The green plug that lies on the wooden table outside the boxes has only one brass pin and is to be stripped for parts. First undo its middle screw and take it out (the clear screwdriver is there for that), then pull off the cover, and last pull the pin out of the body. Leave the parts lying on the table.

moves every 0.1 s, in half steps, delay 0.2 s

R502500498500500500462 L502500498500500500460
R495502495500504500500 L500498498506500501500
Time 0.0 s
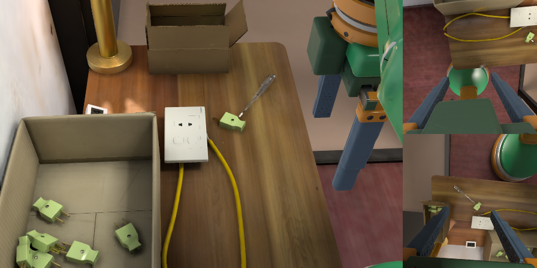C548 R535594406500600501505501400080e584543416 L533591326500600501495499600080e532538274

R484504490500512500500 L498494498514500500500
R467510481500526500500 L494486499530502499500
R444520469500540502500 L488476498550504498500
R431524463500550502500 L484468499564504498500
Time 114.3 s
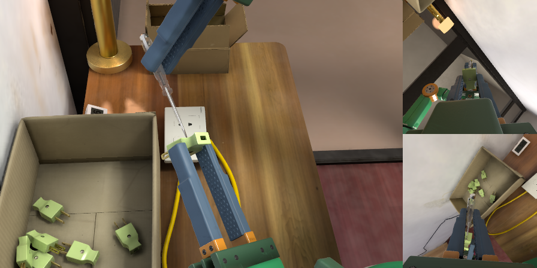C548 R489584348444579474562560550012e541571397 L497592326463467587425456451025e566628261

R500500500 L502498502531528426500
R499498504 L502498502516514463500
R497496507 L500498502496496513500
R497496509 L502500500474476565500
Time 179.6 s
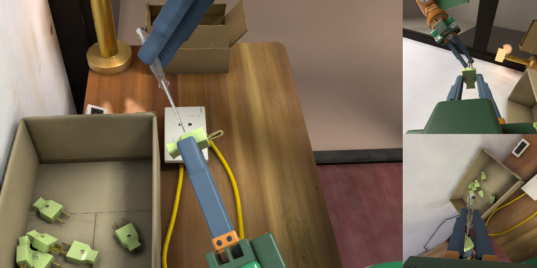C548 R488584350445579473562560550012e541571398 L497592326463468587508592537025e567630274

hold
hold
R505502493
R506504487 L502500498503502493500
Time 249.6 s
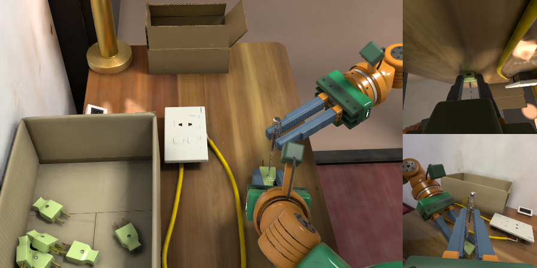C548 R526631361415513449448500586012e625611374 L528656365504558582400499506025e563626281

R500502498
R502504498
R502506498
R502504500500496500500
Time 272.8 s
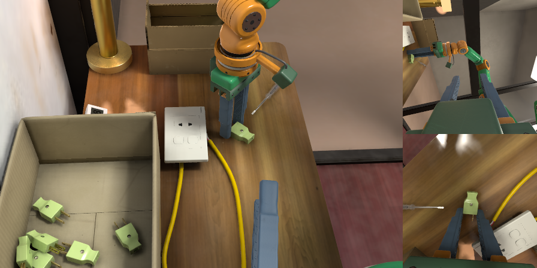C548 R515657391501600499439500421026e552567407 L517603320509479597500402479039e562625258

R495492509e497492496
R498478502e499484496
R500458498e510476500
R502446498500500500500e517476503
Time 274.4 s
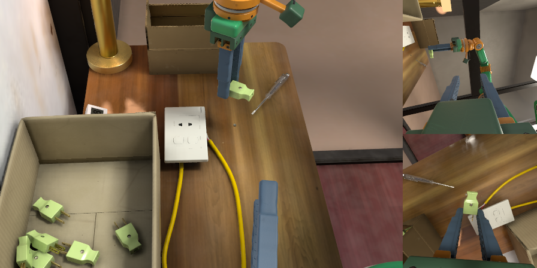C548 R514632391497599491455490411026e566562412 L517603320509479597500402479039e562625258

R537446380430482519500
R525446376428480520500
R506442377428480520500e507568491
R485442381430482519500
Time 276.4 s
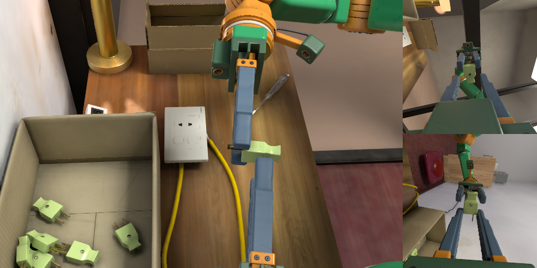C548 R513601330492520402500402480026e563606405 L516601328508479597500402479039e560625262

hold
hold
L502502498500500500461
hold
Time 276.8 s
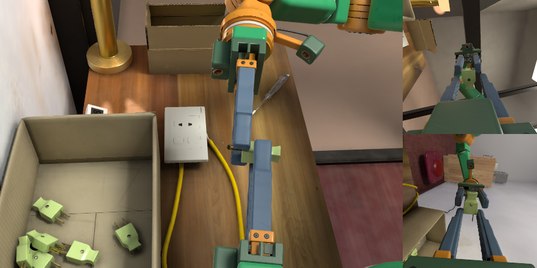C548 R513601330492520402500402480026e563606405 L516600331508479597500402479039e560625263

hold
hold
hold
hold
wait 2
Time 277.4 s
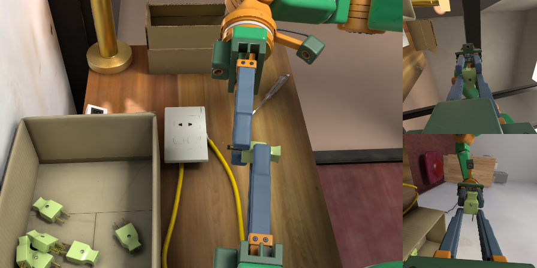C548 R513601330492519402500402480026e563606405 L516601331508479598499402479025e560625263

L504500497
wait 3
R500500500500500500515
hold
hold
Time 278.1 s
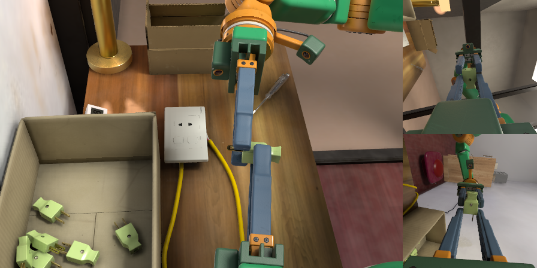C548 R513601330492520402500402480026e563606405 L516601331508479598499402479025e560626263

hold
L502498500
hold
R503498508
R505494521
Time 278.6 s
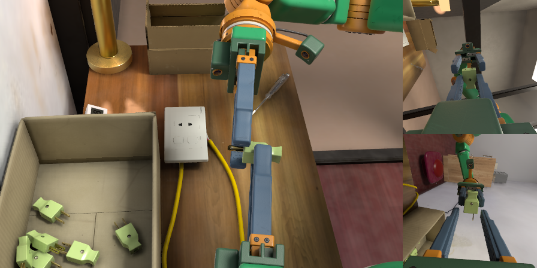C548 R513601330492519402500402480041e563606405 L516601331508479598499402479025e560626263

R514492538502502500500
R531488556502502498500
R532488549
R520494523500500498500 Le497496484
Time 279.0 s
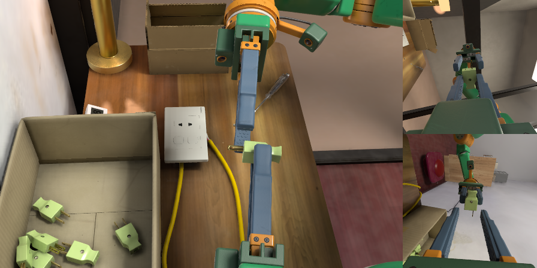C548 R515600337491520402499402480041e566605407 L516601331508479597499402479025e560626263

Le496492474
R511498504 L505506503498498500500
R521496515500500498500 L510514513498494500500
R520496513 L521528529496488501500
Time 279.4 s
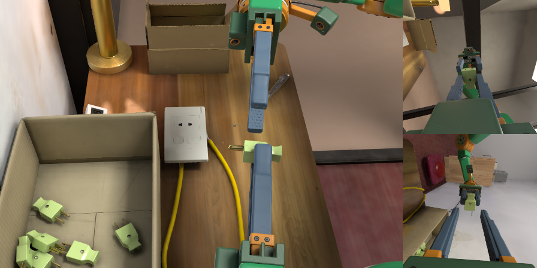C548 R518599341491520402498402480041e571602410 L516601331508480598499402480025e560625260

R511498504 L529544544494482499500
L535556555494478499500e564526506
L540566562492476499500
L545570566490474500500
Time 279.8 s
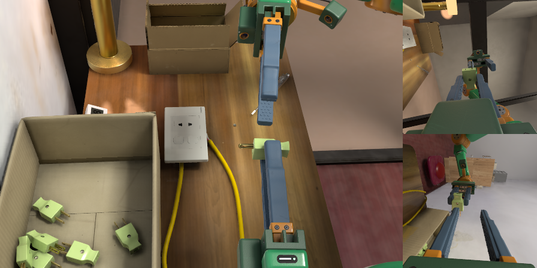C548 R521598344491520402497402480041e574601411 L521608338497483599501401483025e567629261

L545570566490472500500
L540578558486474498500
L532590546477480496500
L519600527468488493500
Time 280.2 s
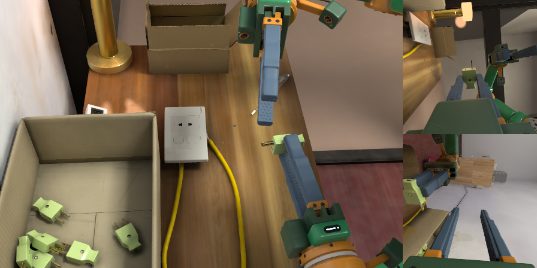C548 R521598344492520402497402480041e574601411 L529623353477490597503401490025e584633266

L508604511464496490500
L504584501464500490500
L502552498464500490500
L500528498466500489500
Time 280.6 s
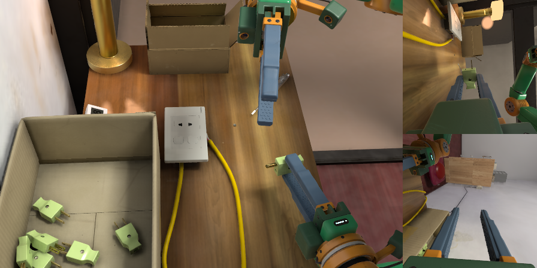C548 R521598344491520402497402480041e574601411 L533646358470516594497401515025e591633270

L500520498468500491500
L500514498470500491500
L498508498470498491500
L498504498472498492500
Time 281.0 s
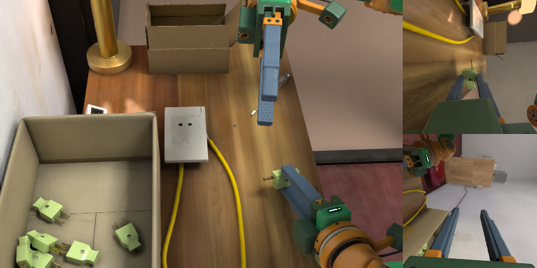C548 R521598344491520402497402480041e574601411 L533650358472537589490407536025e590633273

L500502498479500495500
L500500498487500496500
hold
hold
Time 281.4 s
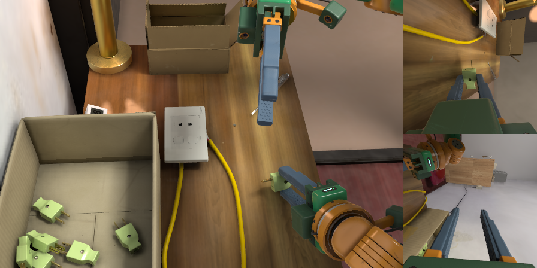C548 R521598344491520402497402480041e574601411 L533651358475554580485416552025e588632280

L503486495507500503500
L505470491513500506500
L503444481526502508500
L499422472536506508500
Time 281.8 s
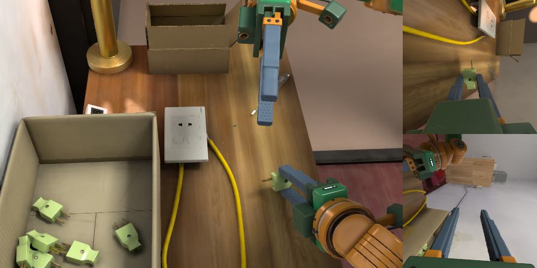C548 R521598344491520402497402480041e574601411 L533649357474552581485415550025e588632280

L489410459542514507500
L478408449544520507500e459500446
L468410440541524505500e446494454
L463414435541526503500e437490464
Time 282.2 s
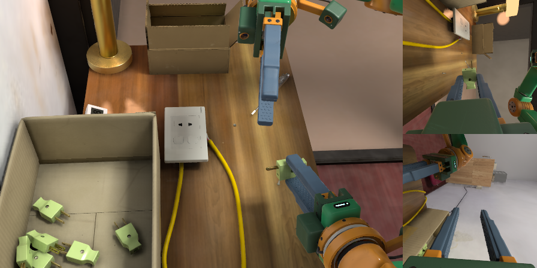C548 R521598344491520402497402480041e574601411 L531633350478529593493404528025e587633271

L459414432541526503500e433486474
L459414432541524503500
L464418441537522504500
L468426454533520505500
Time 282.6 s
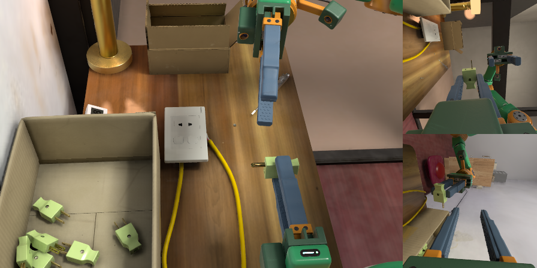C548 R521598344491520402497402480041e574602411 L523614336496500600498400499025e574631263

L481448483523514502500
L495472509512506500500
L502488512504500501500
L501496504
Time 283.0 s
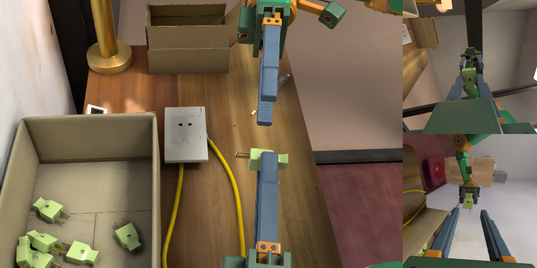C548 R521598344491520402497402480041e574602411 L518601330509480598499402480025e562627263

hold
hold
R500502488
R499504472502500502500
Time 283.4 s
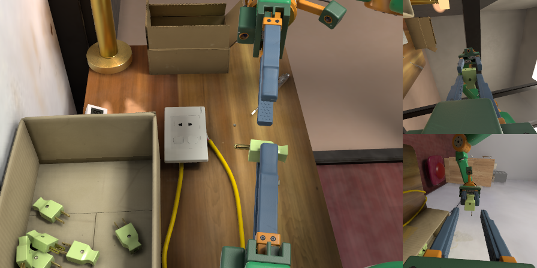C548 R521598344491520402497402480041e574602411 L518601331509479597500402479025e561627264

R501508453502498502500
R499510445500498502500
R499508454
R501504469
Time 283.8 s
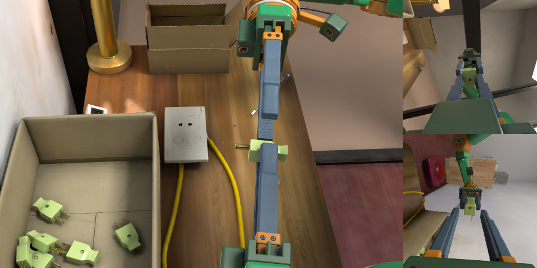C548 R521600337492521403498402479041e572602411 L518601331509479597500402479025e561627264

R502502486
R501500496
hold
hold
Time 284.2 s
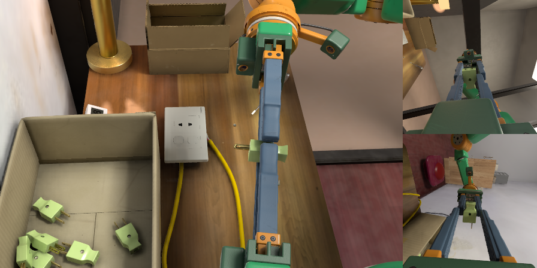C548 R520601331492521402498402479041e570604409 L518601331509479597500402479025e561627264

R502500498500498500460
R500500498
hold
hold
hold
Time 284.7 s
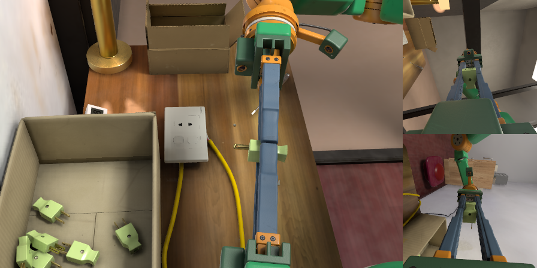C548 R520601331493521402498402479025e569604409 L518601331508479597500402479025e561627264

hold
R500500502
R501498506
R502496510
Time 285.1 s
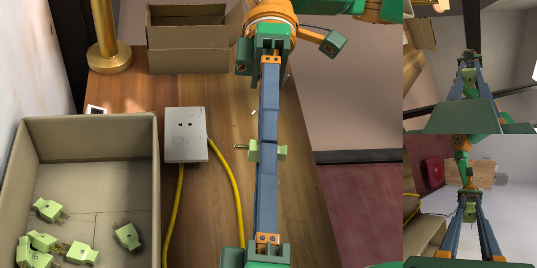C548 R520601331493521402498402479025e569604409 L518601331508479597500402479025e562627264

R502496514
R504496524
R505492534
R505492534
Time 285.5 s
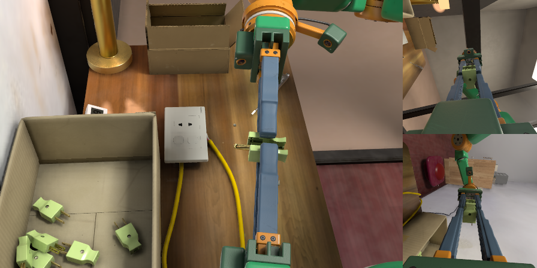C548 R520600334493521402498402479025e570604409 L518601331509479597500402479025e561627264

R504494528
hold
R503498504
hold
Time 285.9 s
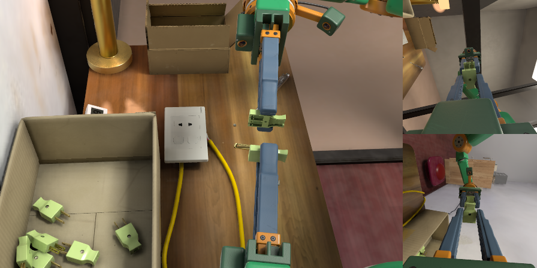C548 R521599341493521402498402480025e572602411 L518601331509479597500402479025e561627264

hold
R505508505510502498500
R508518513522504496500
R514532526538504494500
R521546539553504491500
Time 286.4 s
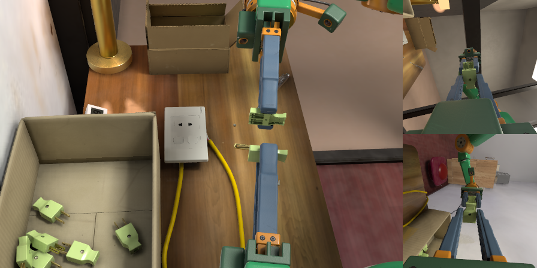C548 R521600342492525404497403475025e573601411 L518601331509479597500402479025e561627264

R524556551565504489500
R527558556571506487500
R530558560573506486500
R530558562573506486500
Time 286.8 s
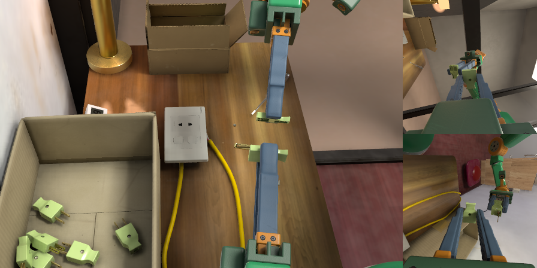C548 R525610352491562422489422439025e576590415 L518601331509479597500402479025e561627264

R529558564575508486500
R529560564573508486500
R528574558565506487500
R524592551553506489500
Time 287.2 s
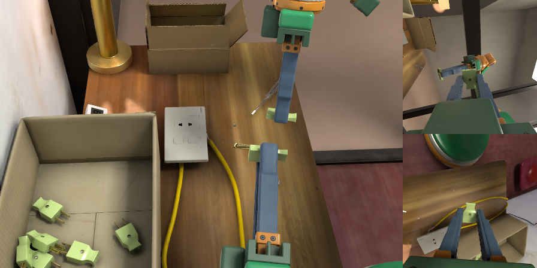C548 R531625368496596474477473406025e573571416 L518601331509479597500402479025e561627264

R515604530534502495500e444472477
R508604511
R504590501502500502500
R504570499
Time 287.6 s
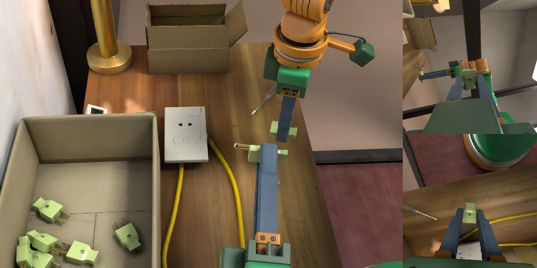C548 R534643375501600500474500403025e564562411 L518601331508479597500402479025e561627264

R502546498
R500526500
R500512500500500500500
hold
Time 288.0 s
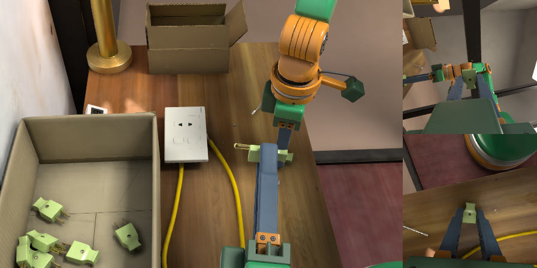C548 R534657375500600500474500403025e556566409 L518601331509479597500402479025e562627264

hold
R500498498500500500511
hold
hold
